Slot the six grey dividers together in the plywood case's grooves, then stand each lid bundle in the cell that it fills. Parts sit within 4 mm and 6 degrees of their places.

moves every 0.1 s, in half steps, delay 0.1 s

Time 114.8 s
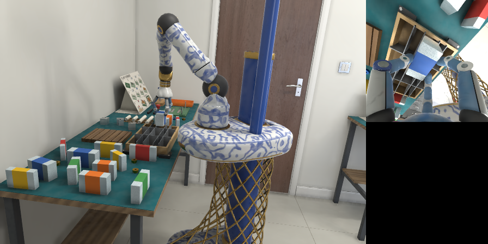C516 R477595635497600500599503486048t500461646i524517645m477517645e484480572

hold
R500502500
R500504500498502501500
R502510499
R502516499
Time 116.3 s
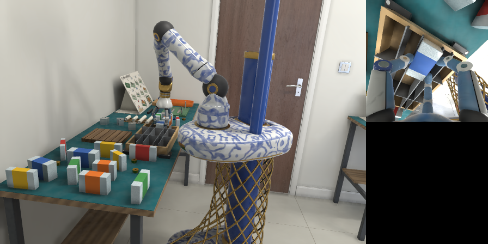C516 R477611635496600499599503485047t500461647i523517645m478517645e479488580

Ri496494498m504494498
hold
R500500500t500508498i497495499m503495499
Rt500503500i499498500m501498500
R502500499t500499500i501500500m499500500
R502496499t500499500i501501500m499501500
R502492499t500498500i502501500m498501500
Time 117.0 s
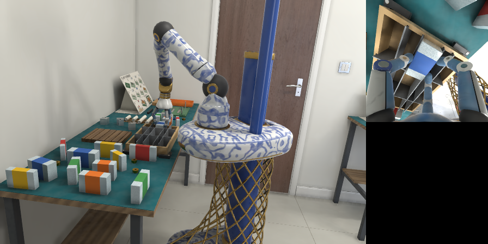C516 R477611635496600499599504485050t500459647i524517645m477517645e479488580

R500474506t500498500i502501500m498501500
R502458518t500495499i507503500m493503500
R506456549t500490499i515506501m485506501
R511464578499502498500t500486499i519508501m481508501
R515478607501504497500t500487500i518508501m481508501
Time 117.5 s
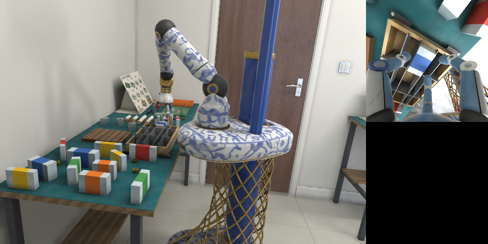C516 R478603642496600500599504485068t500452646i533521646m467521646e481486580

R517490621501506497500t500493500i512506500
R518498623502506499500t500499500
R518500616502506499500i503501500
R515504596
R511510578
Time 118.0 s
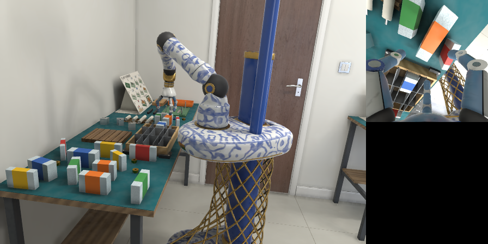C516 R482600672499600499598501480096t500443646i548528646m452528646e481499598

R507518552503502501500
R504522530
R500516513
R499506504
hold
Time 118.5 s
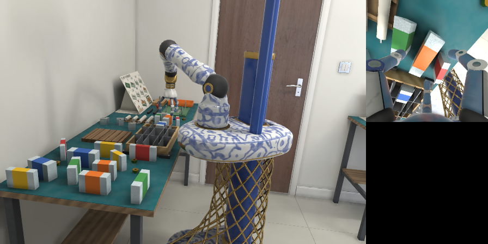C516 R483605682498600500598502479096t500444646i548528647m452528646e484507608

hold
R501508497t500504500i497498500m503498500
R503516495t500509500i493496500m507495500
R501526496t500512500i490494500m511494500
R501530496t500511500i490494500m511494500
R499526498t500511500i490494500m510494500
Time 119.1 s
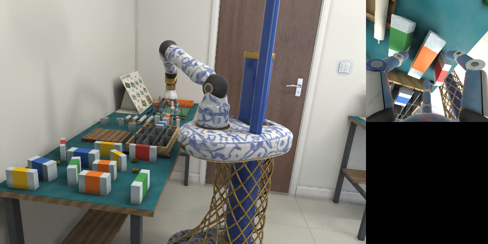C516 R484608681498600500598502479082t500451646i543525647m457524646e484508608

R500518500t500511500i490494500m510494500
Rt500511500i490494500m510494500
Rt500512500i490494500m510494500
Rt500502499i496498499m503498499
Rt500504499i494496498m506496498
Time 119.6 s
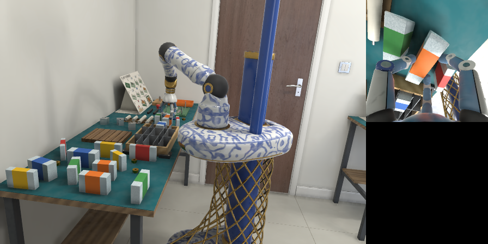C516 R483612681498600500598502479052t500466647i529517647m471517647e483510609

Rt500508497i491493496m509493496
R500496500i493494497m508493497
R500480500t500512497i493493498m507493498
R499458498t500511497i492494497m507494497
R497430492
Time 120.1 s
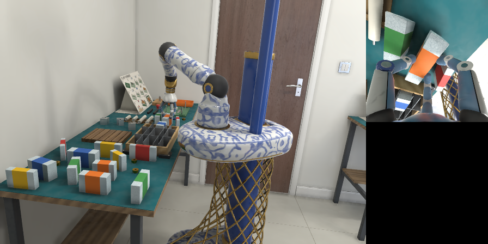C516 R483609681498600500598502479045t500466647i524516645m476516645e484508608

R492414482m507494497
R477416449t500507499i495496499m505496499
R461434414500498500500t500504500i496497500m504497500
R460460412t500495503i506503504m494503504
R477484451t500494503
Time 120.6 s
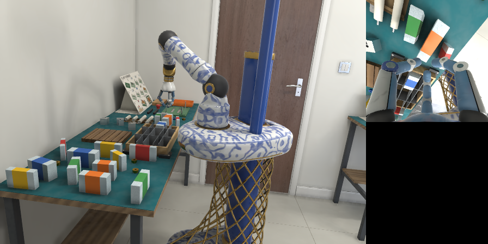C516 R478590668497600502598503480022t500479644i515509643m484509643e482492592

hold
Ri504502501
R501502502500500500500t500497500i504502500m496503500
R504506505t500491500i508505500m492505500
R506514513t500486500i512507500m487507500
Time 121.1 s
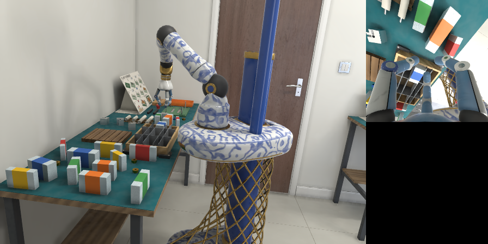C516 R476589665498600501598502480038t500472647i523513646m477513647e482492591

R512524523t500483500i515509500m485509500
R517532532500502500500t500482500i517510500m483509500
R517538539t500484500i515509500m485509500
R518542540500502500500
R519540538
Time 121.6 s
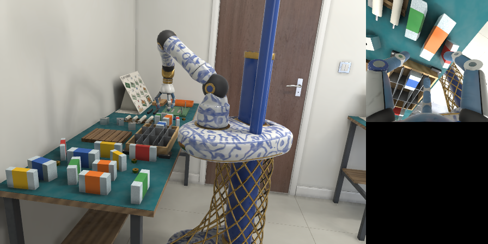C516 R480597672498600501598502479089t500447647i545526647m455526647e482500600

R517534532
R512524523500500500500
R507514515i501500500
R502506506
R501502502
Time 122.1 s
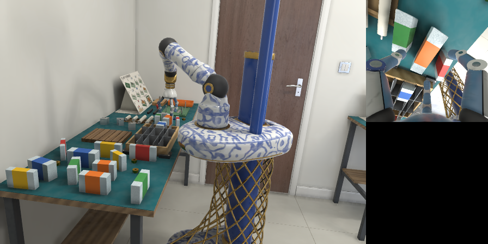C516 R483604679498600500598502478096t500444647i548528647m452528647e483505606

hold
hold
R503508503t500504500i497498500m503498500
R505518509t500509500i492495500m508495500
R505528509t500511500i490494500m510494500
R501532504t500510500i489494500m510494500
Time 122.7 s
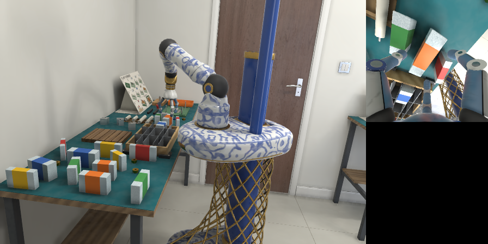C516 R484607680498600500598502478086t500449647i544525647m456525647e484508608

R500526500t500511500i489494500m510494500
R500518500t500512500i489494500m510494500
Rt500512500i489494500m511494500
Rt500512500i490494500m511494500
Rt500504499i495497499m505497499
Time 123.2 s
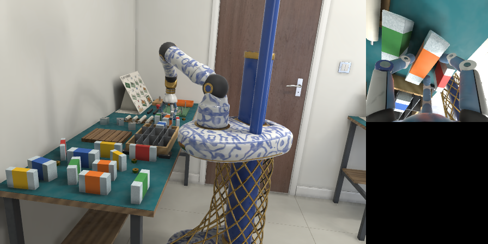C516 R484612681498600500598502478055t500465647i530518647m469518647e484510609

Rt500507497i493495497m506495497
Rt500509496i491493496m508493496
R500496500m507494497
R500478500t500512496i493492497m507493497
R499456498t500512497
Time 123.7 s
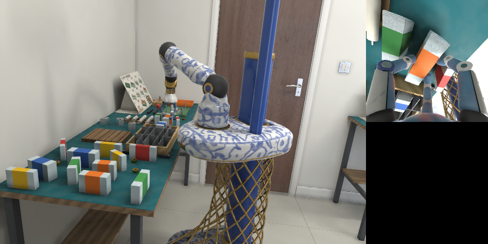C516 R484612681498600501598502478045t500467647i524516646m475516646e484510609

R498430494t500511497i495491498m505492498
R492414484
R477416451498500501500
R461430416498500501500i492494497m508494497
R451456390498498501500
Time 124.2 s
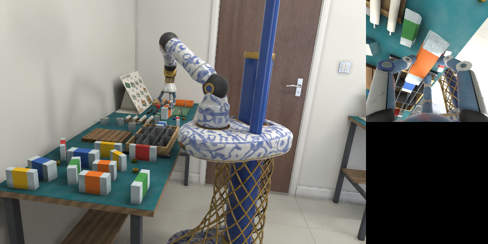C516 R480592671497600501598503479045t500467647i524516646m476516646e483495597

R445478379500496500500
R444492375498494501500i494493497m505493498
R443496374
R444500375498496501500
R444502375498494501500i496492498m504493498
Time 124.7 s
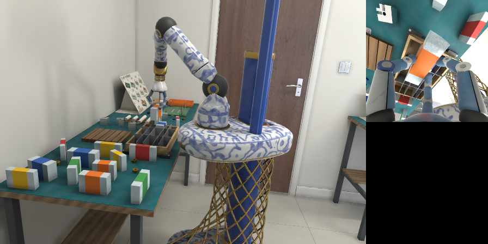C516 R466589639496600501598504482042t500467647i521516645m478516645e482482571

R446500383
R451502392499496498500
R459510408i494493497m505494497
R467518427498498501500
R478524454
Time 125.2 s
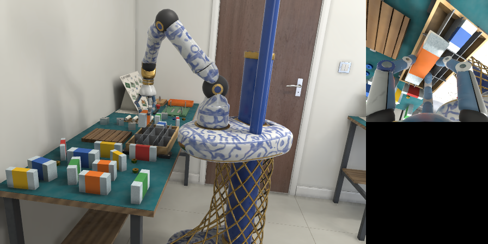C516 R455590614497600501599503485042t500467647i522516645m478516645e483478556

R490526476
R496518493
R499506498
hold
hold
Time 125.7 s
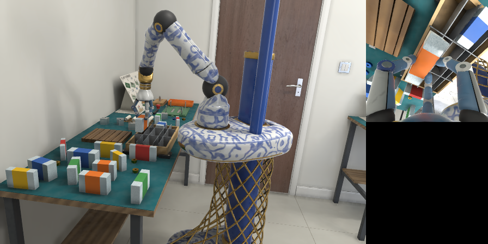C516 R453595609496600500599504485042t500467647i521516645m479516645e481479553

R501500504502500499500
R500500506504498499500
R501500504
R501504502
R501510502
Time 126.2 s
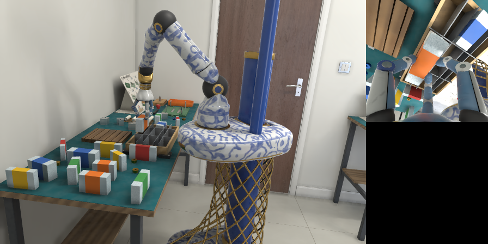C516 R453595610497600502599503486042t500467647i521516645m479516645e481479553

R500516500
R500520500
R500524500
R500532500
R500538500
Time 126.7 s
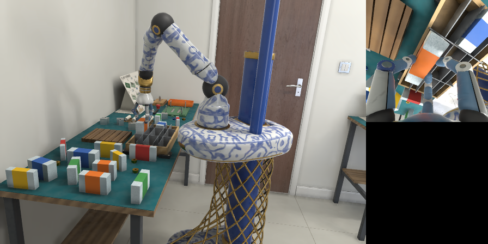C516 R453601610497600502599503486042t500467647i521516645m479516645e478482555

R502540499
R500538500
R500530500
R500522500
hold
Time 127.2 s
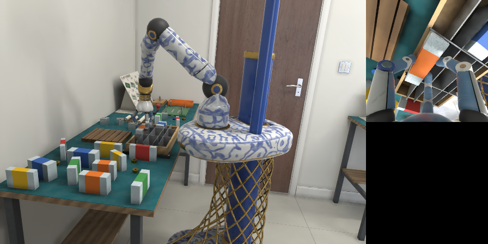C516 R453610610497600502599503486042t500467647i521516645m479516645e474486558

hold
R499500498
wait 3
R502500499t500506499i497497499m502497499
Rt500499500i499500500m501500500
R503498501i501500500m499500500
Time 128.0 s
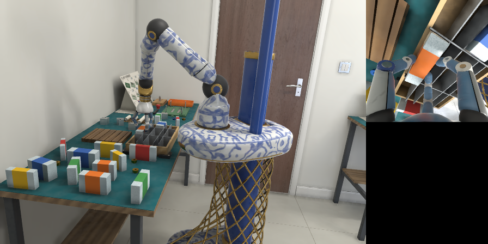C516 R453611610497600502599504486042t500466647i521517645m479517645e474487559

R502492499t500499500i502501500m498501500
R500476494t500499500i503501500m497501500
R496460482500498500500t500498500i503501500m497501500
R489456460500488500500t500492500i511504501m490504501
R482462432500476500500t500487499i516506501m485506501
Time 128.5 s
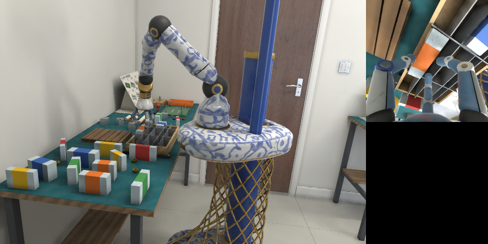C516 R452604606496600502599504489051t500462647i525518646m475518645e478482554

R477474405499466498500t500484500i519508501m481508502
R473488387499456498500t500485499i518508500m482508501
R471498381499448498500t500491500
R470500379499442498500i507503500m493503500
R470500379499438498500
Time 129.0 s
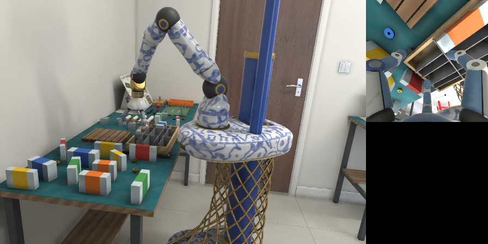C516 R447601581497600501597503525093t500444647i547527646m454527647e484477542

R470500377499434498500
R470500377497432499500
R470500377497432499500
R468500378498434501500
R470500377498436501500
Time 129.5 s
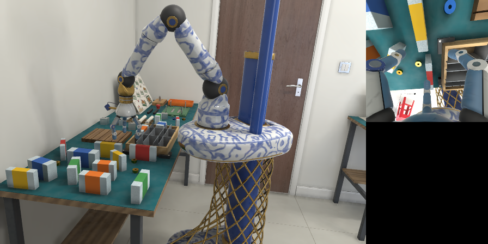C516 R439601548498600500565502576096t500444647i549528647m452528647e490476530

R470500377497440499500
R470500379499444498500
R471500387499452498500
R475500399498460501500
R478504415498470501500
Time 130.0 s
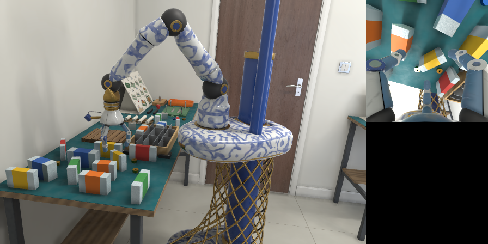C516 R432601517500600499521501598096t500444647i549528647m452528647e491480519

R484510432498478501500
R489516453498488501500
R494520475498494501500
R497514491
hold
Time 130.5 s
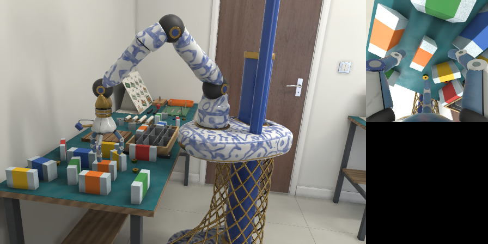C516 R429605503500600498506502600096t500444647i549528647m452528647e488486512

hold
hold
R504508499t500503500i498499500m502499500
R505518496500498500500t500509500i493496500m507496500
R505526496t500512500i490494500m510494500
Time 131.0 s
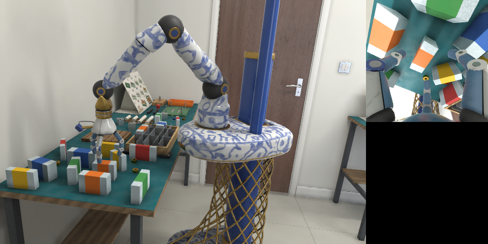C516 R430606503500600498506502600091t500447647i547527647m454527647e488487512

R502530499t500510500i490494500m510494500
R502526499t500511500i490494500m510494500
R500518500t500511500i490494500m510494500
Rt500512500i489494500m511494500
Rt500512500i489494500m511494500
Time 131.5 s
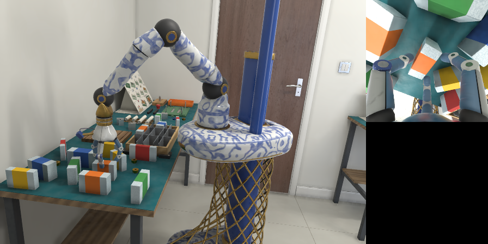C516 R430612503500600498505502600060t500462647i534519647m467519647e486490511

R500500500t500503499i497498499m503498499
Rt500505498i495496498m505496498
Rt500508496i492494496m508494496
R500496500t500509497
R500480500t500511497i492493497m508493497
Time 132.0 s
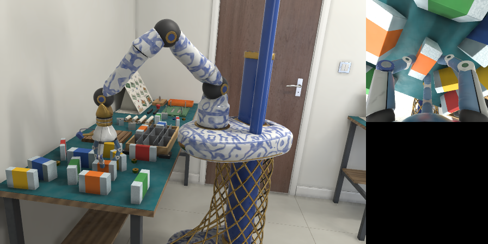C516 R430612503500600498505502600046t500467646i525517645m475516645e485490511

R501460502t500510498i493494498m507494498
R501438504
R504422511
R510420543500510500500
R517428577500520500500i496494498m504493498
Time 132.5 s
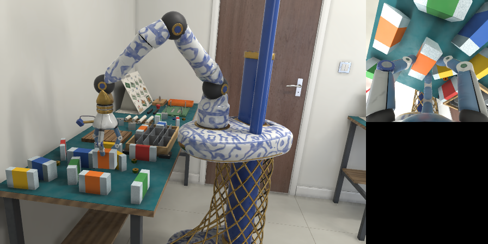C516 R430598505499600498506502600043t500467647i523516645m478516645e491483514

R522450602499528498500
R526472616501534497500
R526490622502540499500
R527496626502544499500i497493498m503492498
R529500625500548500500
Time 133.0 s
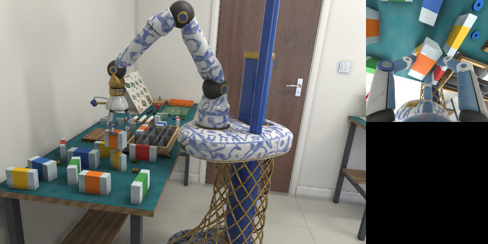C516 R436589533499600498535503594043t500467647i523516645m478516645e497473526

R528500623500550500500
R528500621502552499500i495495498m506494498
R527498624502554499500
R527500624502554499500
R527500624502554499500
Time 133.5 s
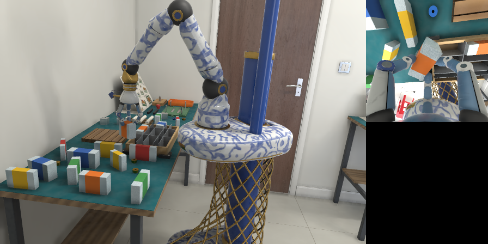C516 R443589569498600498577503564043t500467647i522516645m478516645e495471538

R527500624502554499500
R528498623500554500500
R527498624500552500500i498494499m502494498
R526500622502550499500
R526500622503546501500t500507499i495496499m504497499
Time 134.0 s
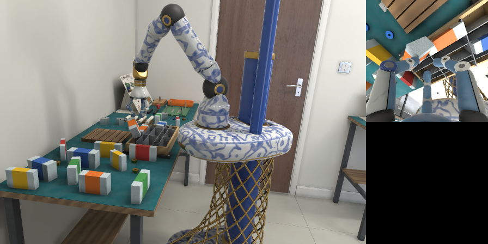C516 R450589602497600499598503521028t500476644i519511643m482510643e487475550

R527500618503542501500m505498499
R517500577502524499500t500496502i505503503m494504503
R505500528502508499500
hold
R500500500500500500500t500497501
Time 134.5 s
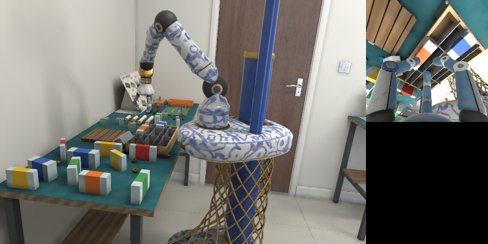C516 R453589618497600500600503502035t500474646i522513646m478513646e482479558

R500500500t500495501i505503501m495502501
R497500497497498503500t500490500i509505500m491505500
R495500491494494506500t500486500i513508500m487507500
R489504487489490512500t500483500i515509500m485509500
R485506482485488518500t500482500i517510500m484510500
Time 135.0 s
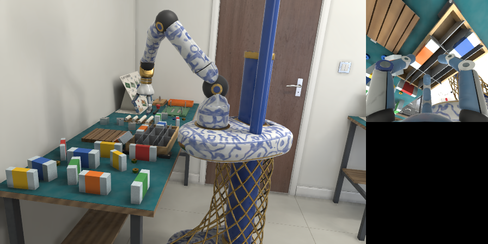C516 R452589616493600495600507506064t500459647i534520647m466520646e483478561

R481508475480484522500t500482500i517510500m483510500
R478510472475480525500t500482500i517510500m483510500
R472512467470476529500t500484500i514508500m485508500
R469514464469474534500t500490500
R468518462467474534500
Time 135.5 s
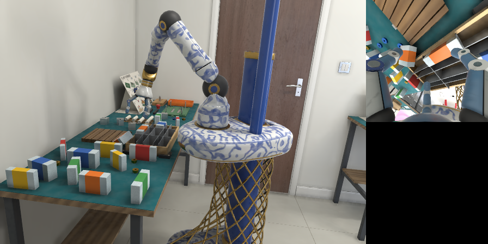C516 R446592609476593473594529518113t500435647i555532647m444532647e486478570

R468520460466474537500
R468522462466474537500
R469522464467476534500
R470524466468478532500
R473522469472480528500
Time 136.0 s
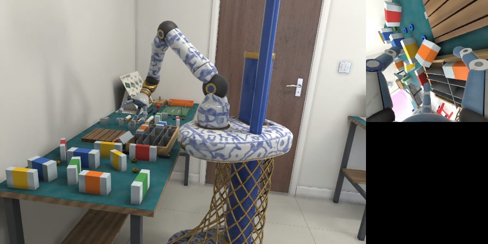C516 R436597597461569439573563525118t500433647i558534647m442533647e482490589

R478518473477484525500
R482516478483488518500
R489512485487492513500
R493506492492494507500
hold
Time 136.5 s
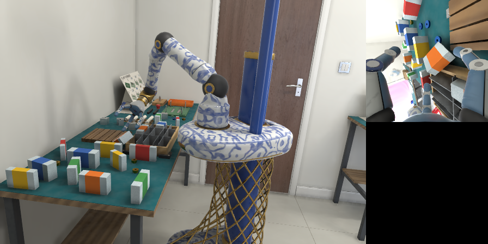C516 R432600592459553426561577522118t500433647i558534647m442533647e479500597

hold
R494504496498500494500t500502500m501500500
R489508491497500486500
R484514489497502478500t500506500i495497501m506497501
R484514489496502476500t500502500i499499500m502499500
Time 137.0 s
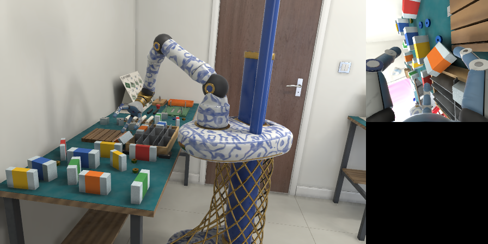C516 R430602590464555425567571520115t500435647i557533647m443533647e477502595

R484512491497500478500i498499500m502499500
R487510492499500484500t500505500i493496500m507496500
R491514486499500490500t500498500i500500499m501500500
R494518481t500504500i494496500m507496500
R496518480t500498500i502501500m497501500
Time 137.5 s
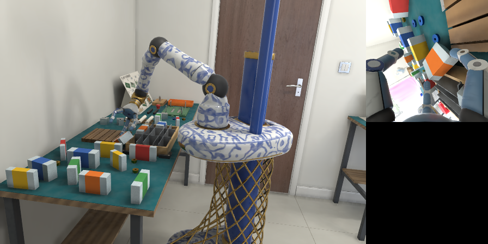C516 R427605587471558424576563519106t500438647i553530647m448530647e473505593

R499514484
R499510490
R498506494
R499502498
hold
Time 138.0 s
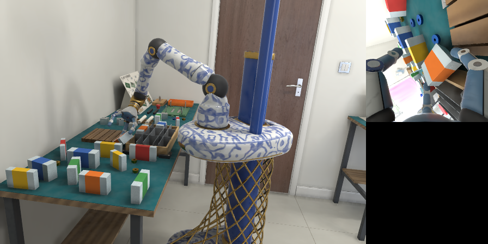C516 R427608584471558424576563519109t500437647i554531647m446531647e472506592

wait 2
Ri492495501m508496501
hold
Ri492495501m508496501
Ri492496500m508496500
Ri491497500m508496500
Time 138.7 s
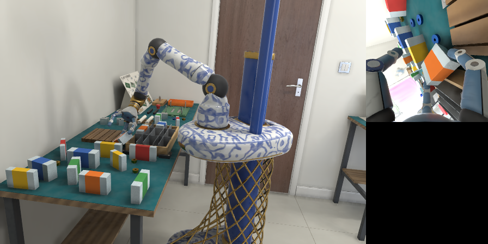C516 R427608584471558424576563519100t500437647i549527648m451527648e472506592

Rm508497500
hold
Rm508499500
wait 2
R500496500
R498494501
R496488501
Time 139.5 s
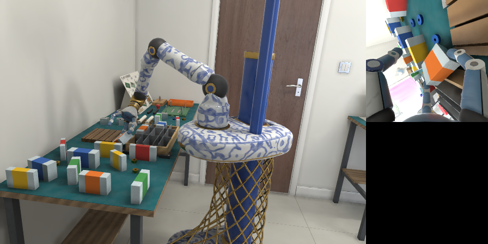C516 R427608584471558424576563519100t500437647i548526648m451527648e472506592

R494484500
R492476501
R490472501
R489468506506500498500
R489468510513498494500
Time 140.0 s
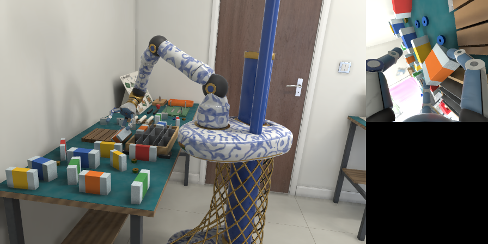C516 R425601585471559425576562520100t500437647i548526648m451527648e473502590

R485468513519496487500
R481472519526494483500
R474478523532494481500
R471484527537494479500
R469492527539494478500
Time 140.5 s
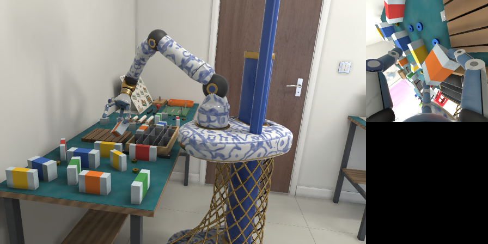C516 R420596591485579441582543536100t500437647i548526648m451527648e472497579

R467498528541492478500
R468506530542492475500
R466510530544492475500
R468516530542492475500
R470520529540492476500
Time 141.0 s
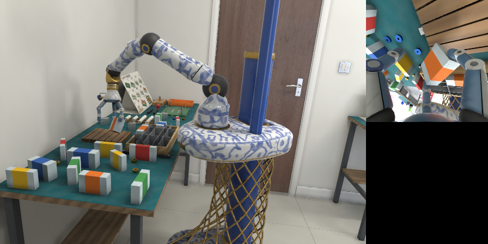C516 R412598599506596473585509552099t500437647i548526648m451527648e464504568

R473522528539492478500
R475522525537494479500
R478520522534494482500
R482520521528494484500
R487516517523496486500
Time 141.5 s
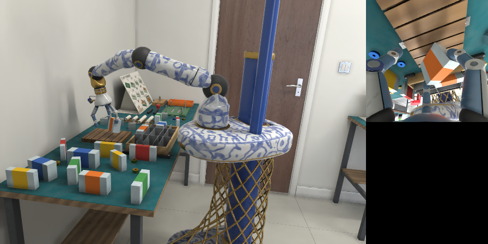C516 R406603606524597504581478555099t500437647i548526648m451527648e457519562

R488514515520496489500
R492510509515498493500
R496506506509498497500
hold
hold
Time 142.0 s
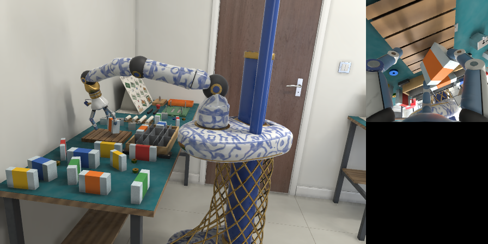C516 R404605609529594515578467553099t500437647i548526648m451527648e455526562

hold
R500502500501500497500
R500506500
R500512500503500495500
R500516500503500495500
R497518499504500494500
